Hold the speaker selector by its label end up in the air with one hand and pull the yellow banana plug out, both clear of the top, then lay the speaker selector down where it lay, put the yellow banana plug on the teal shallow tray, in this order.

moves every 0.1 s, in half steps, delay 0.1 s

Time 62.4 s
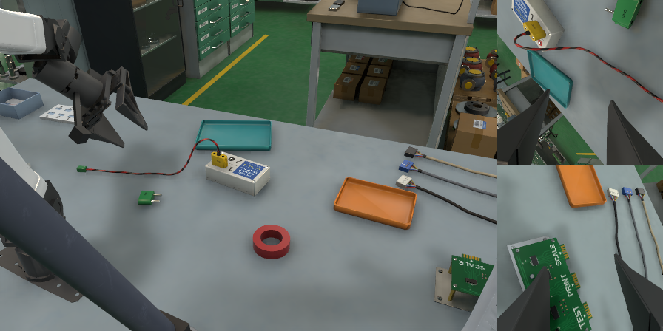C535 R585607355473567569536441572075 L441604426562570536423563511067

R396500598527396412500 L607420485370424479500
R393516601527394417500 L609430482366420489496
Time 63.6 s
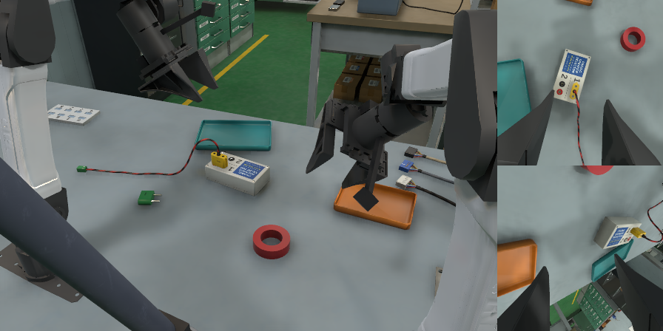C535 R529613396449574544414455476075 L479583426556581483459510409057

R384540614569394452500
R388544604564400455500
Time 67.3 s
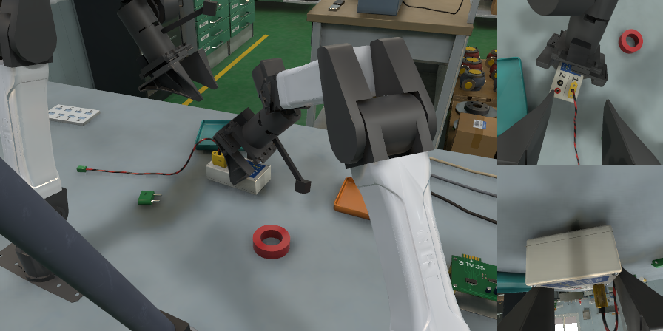C535 R494629424441575532456504410065 L479583426555581482460507409057

R540352503514470499500
R545358515520474502500
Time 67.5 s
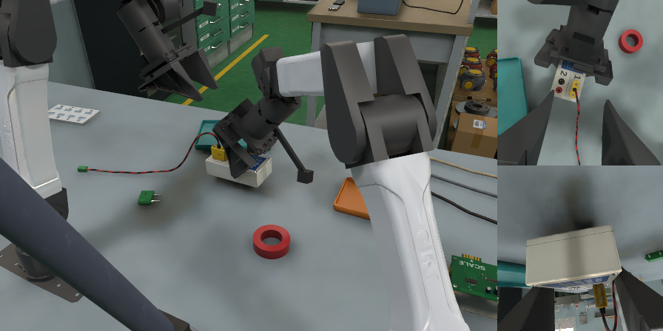C535 R495623424442576529460504409065 L479583426555581482460507409057

R541374523523480504500
R528406517
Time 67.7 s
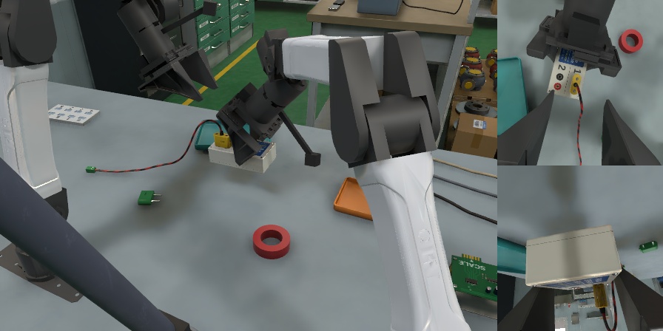C535 R498615426441575528465507407065 L479583426555581482460507409057

hold
hold
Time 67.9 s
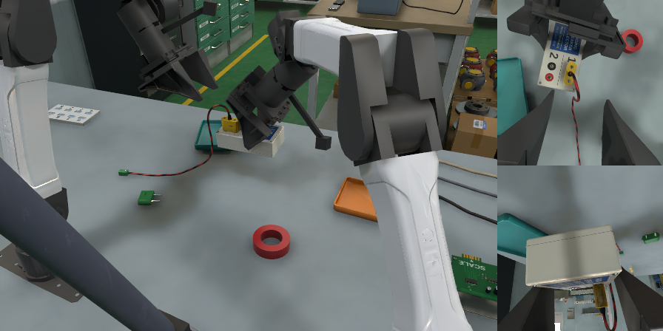C535 R501608428441574531466512407065 L479583426555581482460507409057

hold
R489466501508494507500
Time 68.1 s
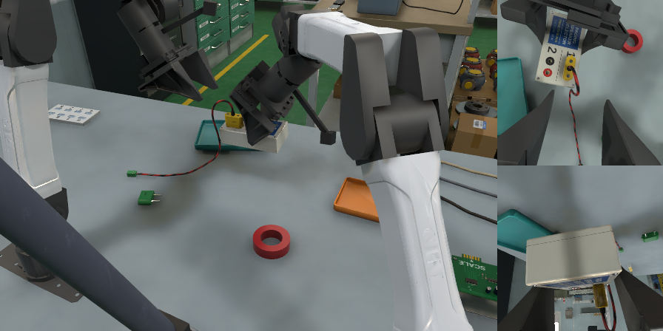C535 R502607428440575530468512406065 L479583426555581482460507409057

hold
R489464506 L507502501496498502500
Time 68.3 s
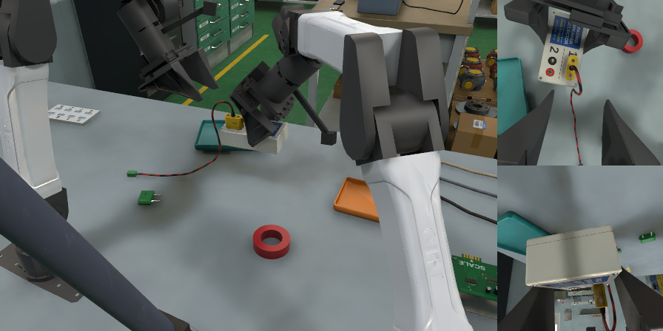C535 R502607427440575529468511406065 L479583426555581482460507409057

L520506507504498493500
L536510516513498482500
L553530515518498476500
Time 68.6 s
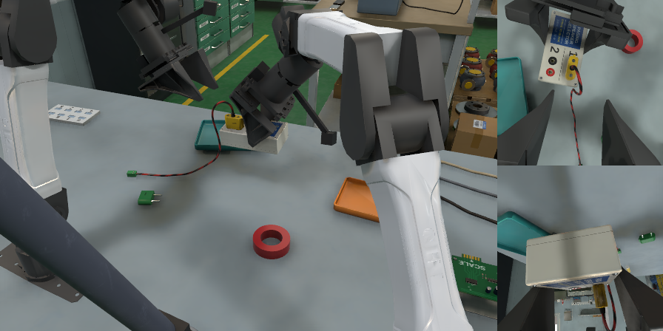C535 R502607427440575529468511406065 L480583426555581483461507408057

L567548511519498472497
L570562503515498476500
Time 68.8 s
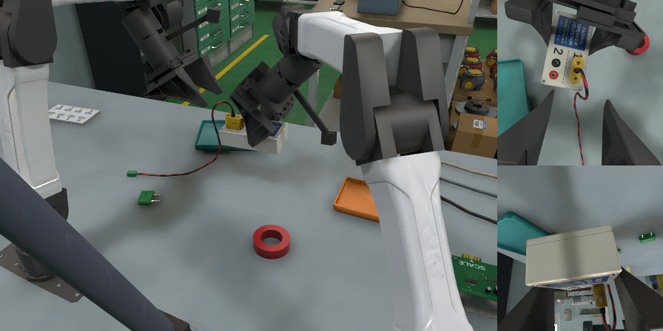C535 R502607427440575529468511406065 L482587426557580484461509408056

L567566500510498485500
L555556498507498492500
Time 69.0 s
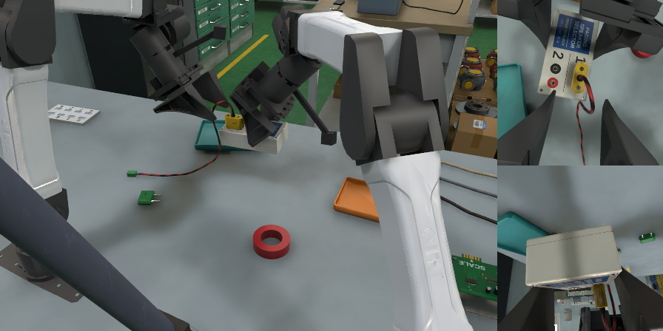C535 R502607427440575529468511406065 L486594425560579485461512409054

L542542492501500496500
L529530494
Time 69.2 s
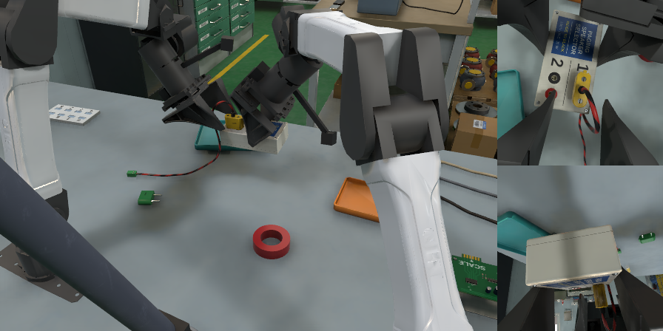C535 R502607427440575529468511406065 L489597424561578486461514409054

L517524496
hold
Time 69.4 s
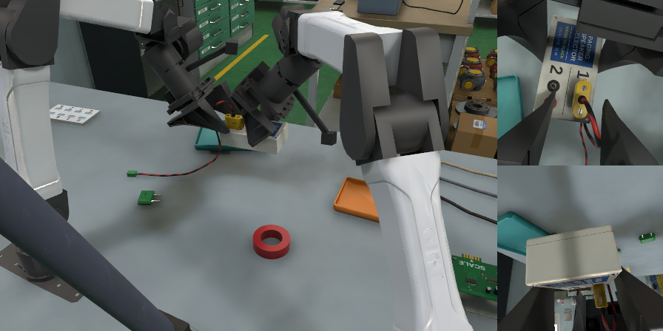C535 R502607427441575529468511406065 L491598424561578486460515409054

L507518501496498502460
L506518500496498502460
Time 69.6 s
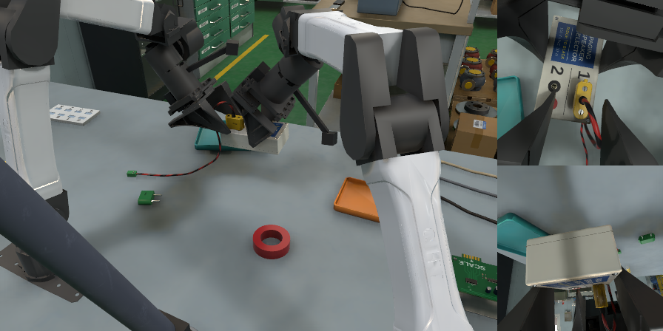C535 R503607426441575528468511406065 L491598424562577486460515409054

L504518498496498502460
L504520498497498503472
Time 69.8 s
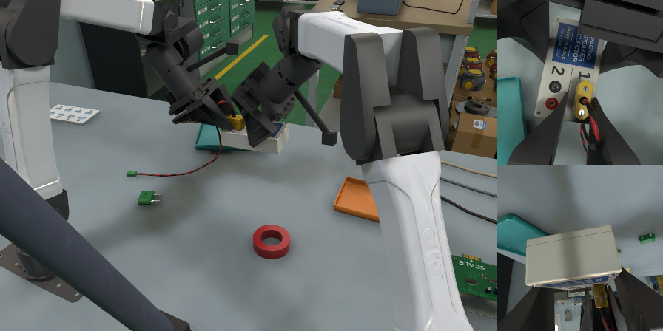C535 R503607426441575529468511406065 L492598424562577486461515409017

hold
hold
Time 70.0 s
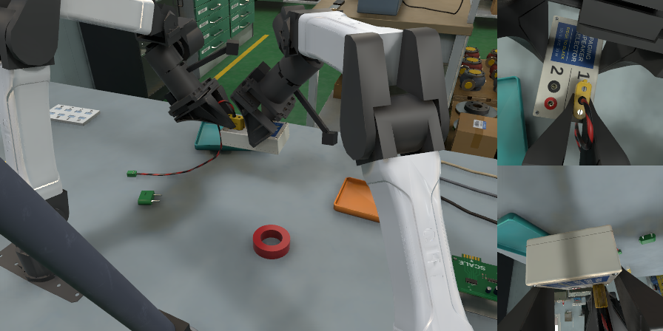C535 R503608427441575529468511406065 L492598424562577486461515409013

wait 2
R502480501501500498500 L506484500501500496500
R515498495492504491500 L507452501504502490500
R526508488486506485500 L509426502505502486500
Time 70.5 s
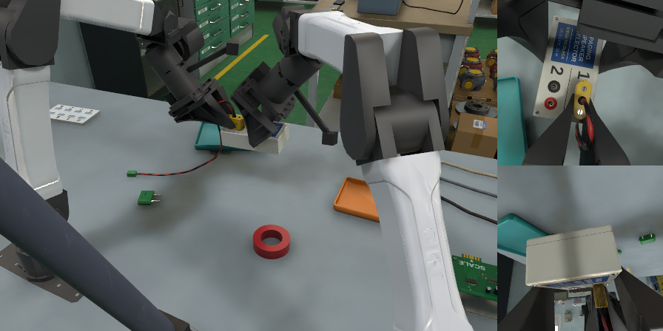C535 R503608426441576528468511406065 L492598424562577486461515409013

R536518483480508480500 L511408502507502483500
R541530477477508477500 L513400501511502491500
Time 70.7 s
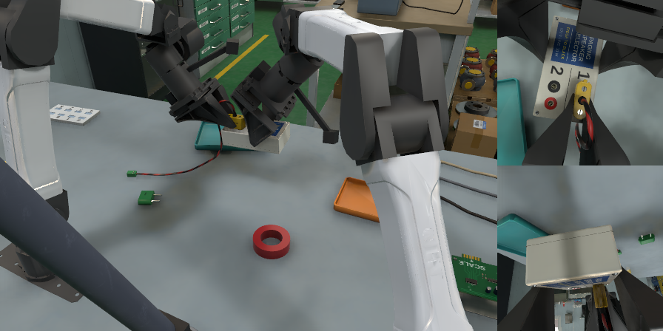C535 R503607426442577528468510406065 L492597424563576485461515409013

R546548469471508475500 L514398496514500496500
R549564463468508472500 L512400495517502483500
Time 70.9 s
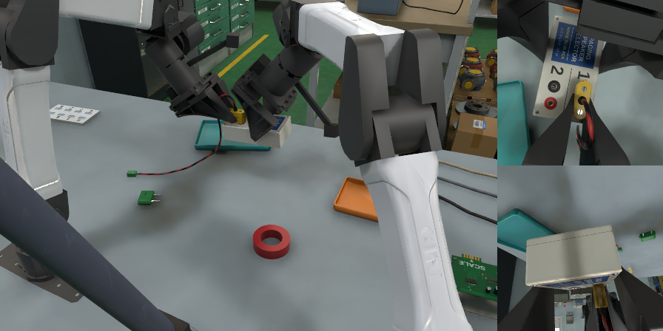C535 R504604427443577529467511406065 L492594424563576486461516409013

R553580458464508471500 L510404495518504468500
R554596454463508470500 L507408492506506454500
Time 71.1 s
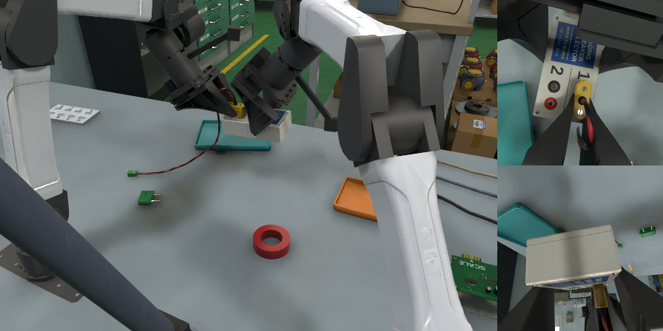C535 R504601427444577530467512406065 L493591425562577487460517410013

R555604452461508469500 L505410491492506448500
R551596457464508471500 L509418489485506463500
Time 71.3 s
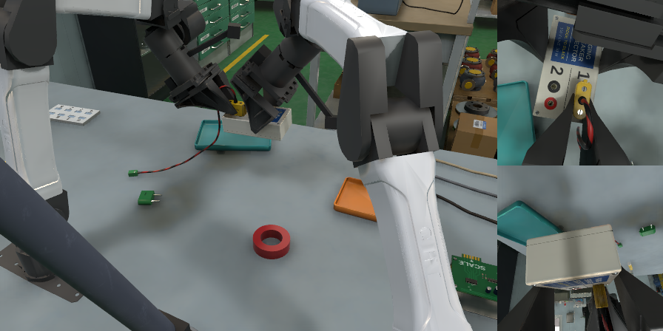C535 R505601427444578529467511406065 L492590425563577488461518410013

R544584464469506475500 L512426492486504482500
R545582467470508476500 L517432493501502496500
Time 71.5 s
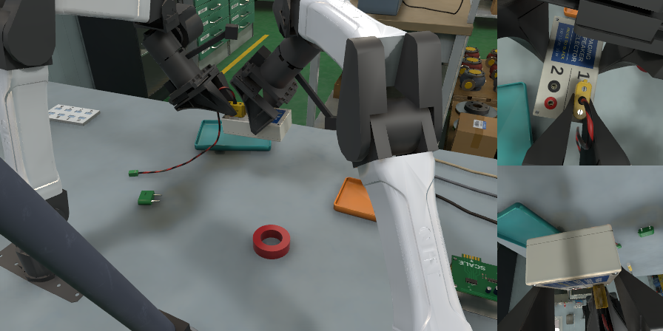C535 R504601426444578529467511406065 L492591425565575486461517409013

R546580469 L520432496516502500500
R549590466470508474500 L518428495523502486500
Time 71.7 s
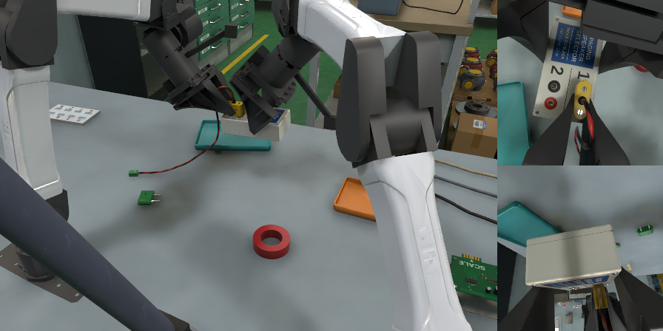C535 R504601426444578529467511406065 L491590425563576484461514409013

R554598462467506471500 L515424495522502466500
R557602459465506470500 L511418496511504451500
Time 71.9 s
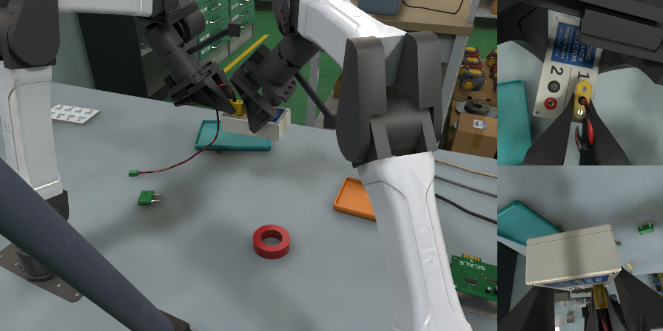C535 R504601426444577529467511406065 L492590424561578485460514410013

R560604459464506468500 L508416494498506448500
R554596462467506471500 L512422492488506463500
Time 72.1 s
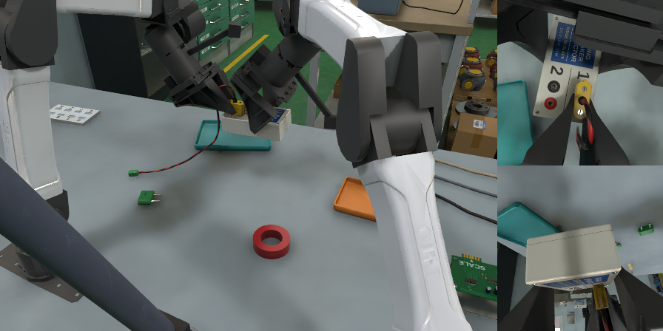C535 R504601426444578529467510406065 L492590424562577488461517410013

R549586468471508475500 L514428496489504482500
R545582470473508476500 L517434496501502496500
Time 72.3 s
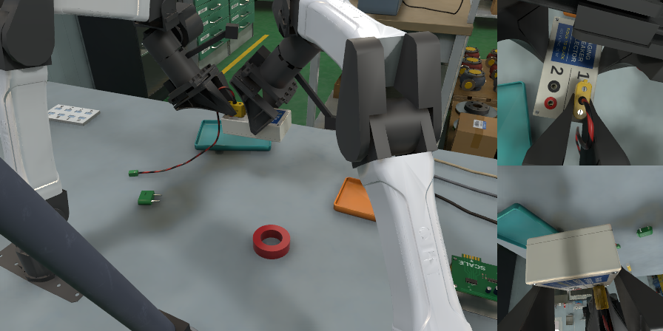C535 R504601426444578528467510406065 L492590424564576486461516409013

L520436499516502500500
R549588468470508474500 L520430496526502486500
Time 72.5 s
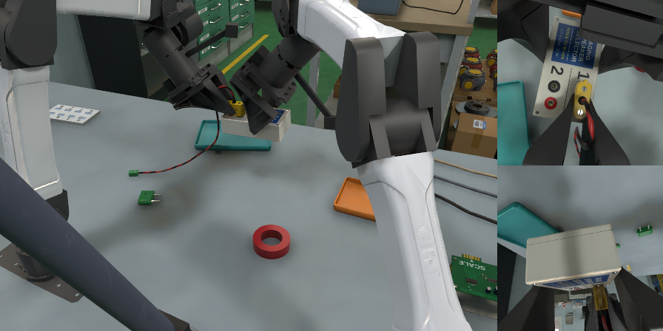C535 R504601426444578528467511406065 L492590424563576484461513409013

R554594462467508471500 L514424496525502466500
R558600461465508470500 L511418496512504452500
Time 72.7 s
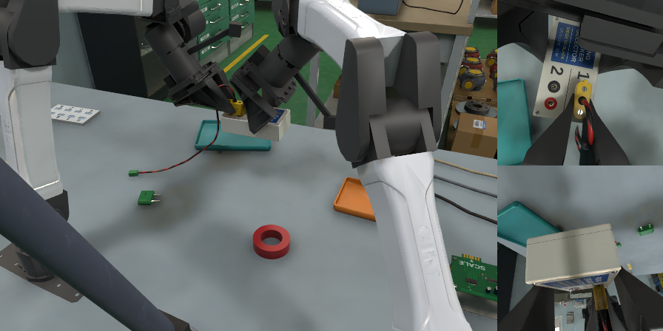C535 R504601426444578529467511406065 L492590424560579486460514410013

R560602459464508468500 L507416495498506448500
R554594462468508472500 L511422494489508464500
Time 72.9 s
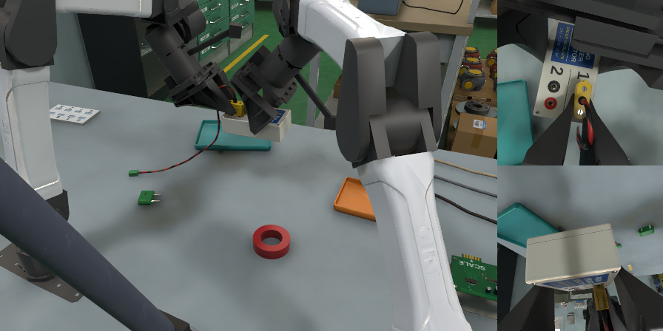C535 R504601426444578528467510406065 L492590424562578488461517410013

R548584470471508475500 L514428496489506482500
R546580469473508476500 L518434497500504497500
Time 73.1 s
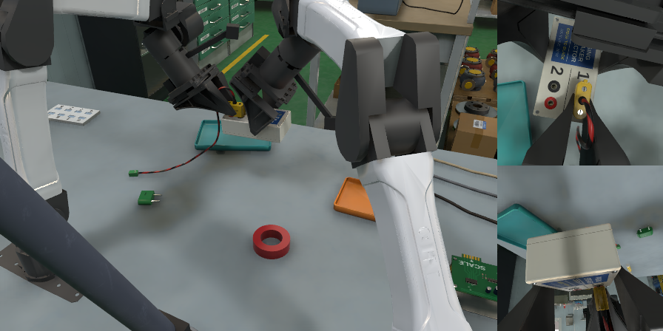C535 R504602426444578528467510406065 L491590424563576487462517409013

R548580470 L521434497516502503500
R550584467471508475500 L520428496526502486500
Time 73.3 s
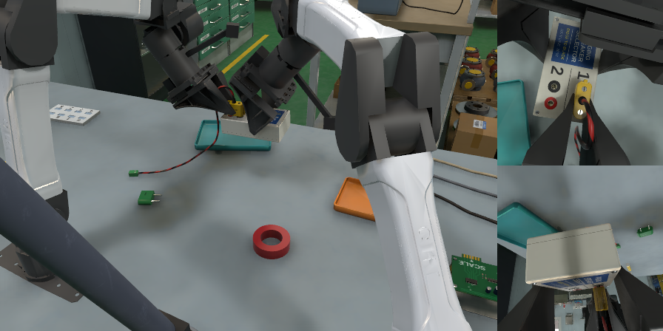C535 R504601426444578528467510406065 L492590425562577484461513409013

R556592461467506471500 L515424495525502466500
R558598458465506470500 L510418495511504451500
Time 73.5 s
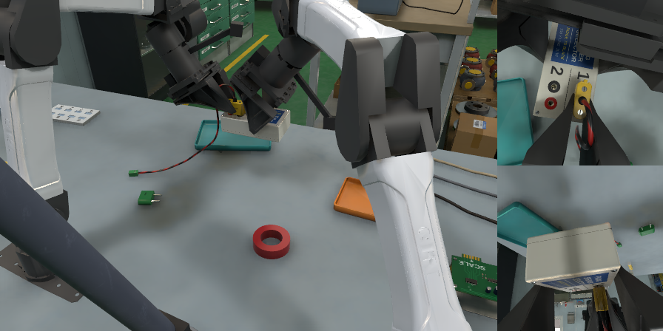C535 R504601427444578529466510406065 L492590424559580486460514410013

R560600456465506470500 L508416494496506446500
R554592462468506472500 L512424492488506463500
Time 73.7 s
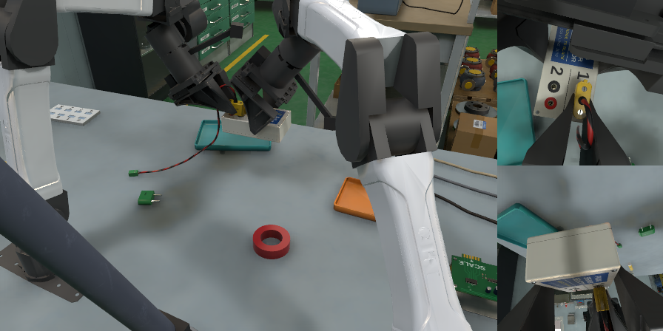C535 R504602426444578528467510406065 L492590424560579489461517410013

R548582470471506475500 L515430495489504482500
R546580469473508476500 L518438495501504496500
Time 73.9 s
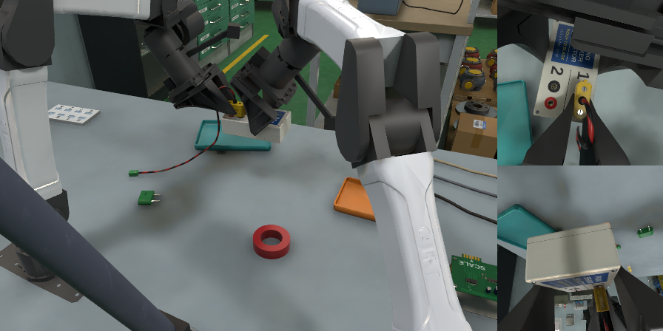C535 R504602426444578528467510406065 L492590424563577487462516409013

R546580469 L520438496516502500500
R550584467471508475500 L520432496526502486500
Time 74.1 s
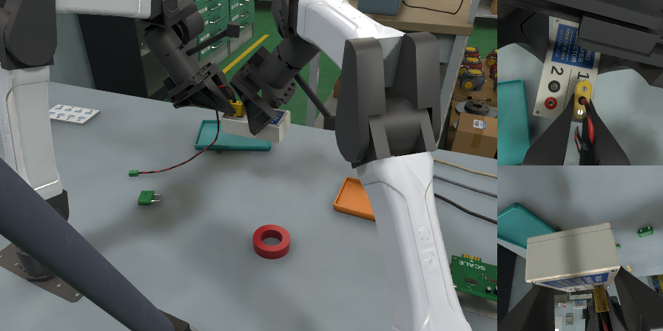C535 R504602426444578528467510406065 L492590424561578485461513409013

R556590464468506472500 L515424498525504466500
R558594461467506471500 L510418498512506452500
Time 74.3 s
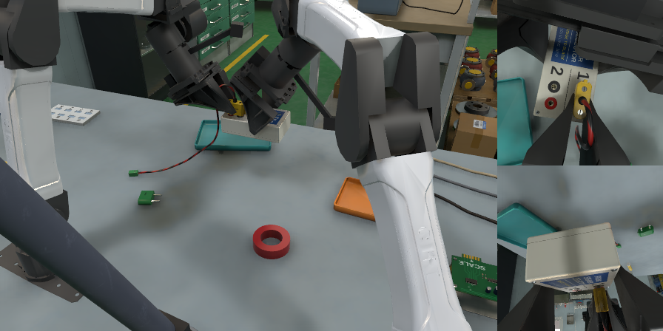C535 R504602426444578528467510406065 L492590424559580486460514409013

R560596459465506470500 L508414497499506446500
R554590462468506472500 L511422494488506463500
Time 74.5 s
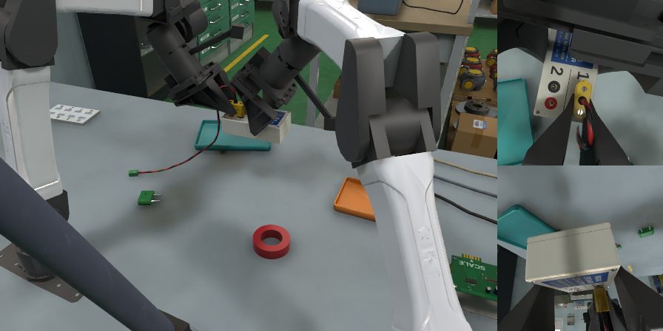C535 R504602426444578528467510406065 L492590424560579489461517410013

R549580468473506476500 L512430495487506481500
R548578470 L515432495489506488500
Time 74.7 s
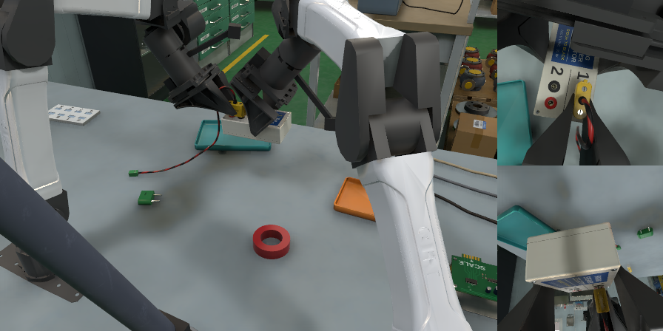C535 R504602426444578528467510406065 L492590424562577487461516409013

L515432495
hold
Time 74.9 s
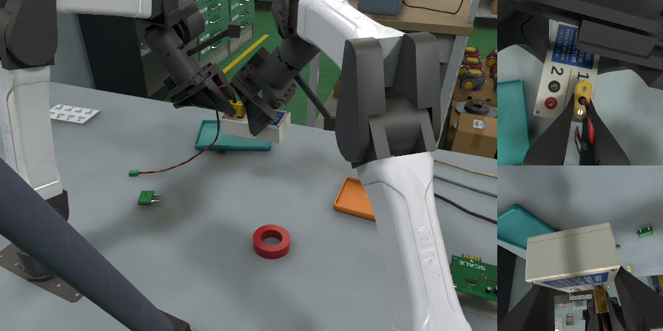C535 R504602426444578528467510406065 L492590424561578485461513409013

hold
hold
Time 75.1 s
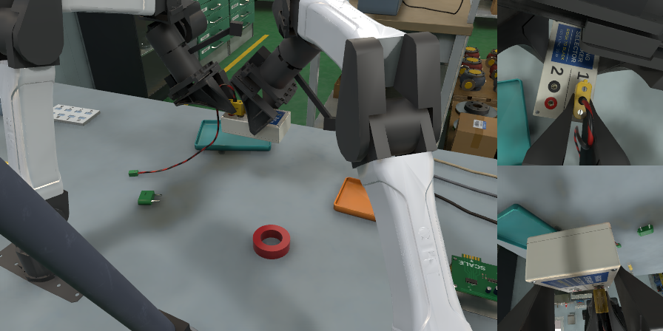C535 R504601426444578528466509406065 L492590425560579483460511409013

hold
R549582468 L517436493511500488500
R548580470474504475500 L518436495522500493500
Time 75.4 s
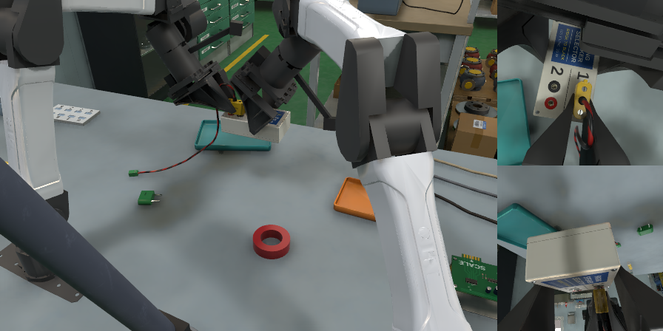C535 R504601426443578528466509406065 L492590424559579483460511409013

R552584468473504473500 L517428496528500480500
R556590467470504471500 L511420499529500464500
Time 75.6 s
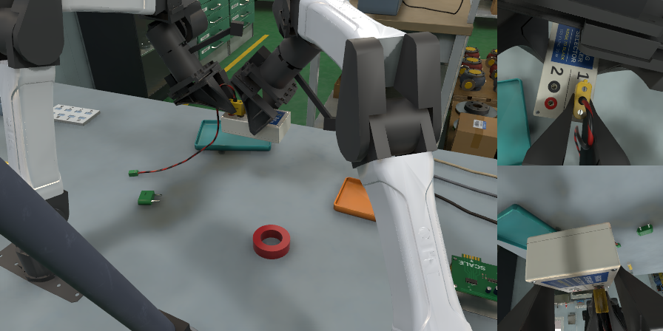C535 R504602426444578528466509406065 L493590424559579484459512409013

R557594465470504468500 L508414499517502451500
R559596464 L507412498501506445500
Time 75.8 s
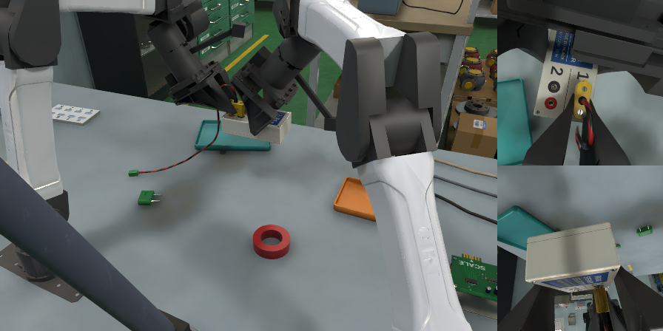C535 R504602426444578527466509406065 L492589424559580487460515410013

R554590465470506471500 L511420496490506462500
R549580471474508475500 L514426496489506479500
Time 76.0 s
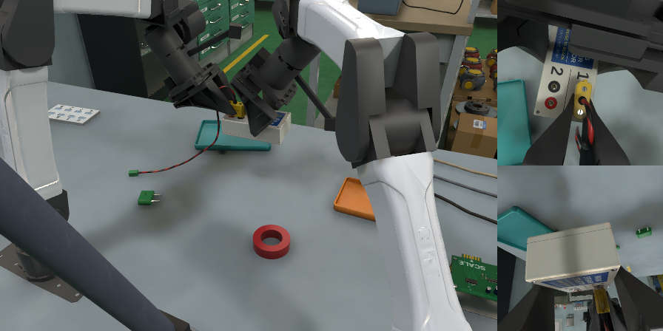C535 R504602426444578527467509406065 L492590424562578487461515409013

R549578468 L517430496489506488500
R550580470
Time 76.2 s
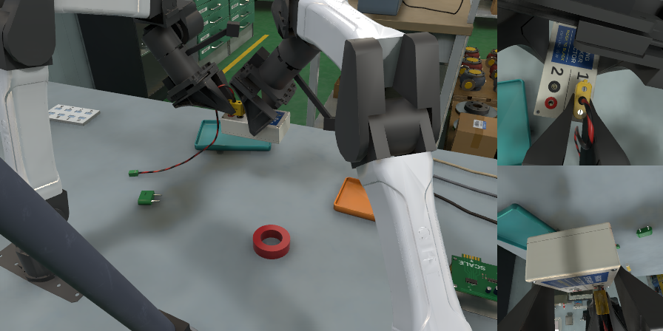C535 R504602426444578527468510406065 L491590424562577485461513409013

hold
R550580467473506473500
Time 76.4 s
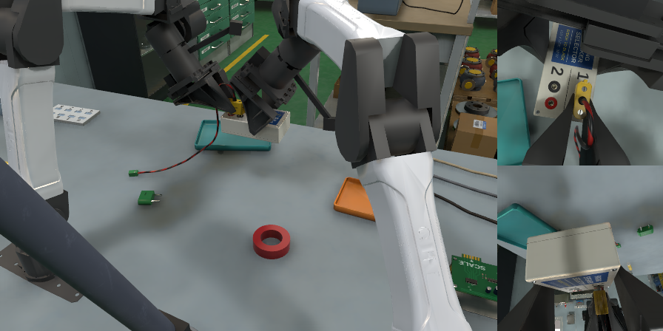C535 R504602426443578528466509406065 L492590425559579483460511409013

hold
R553582467
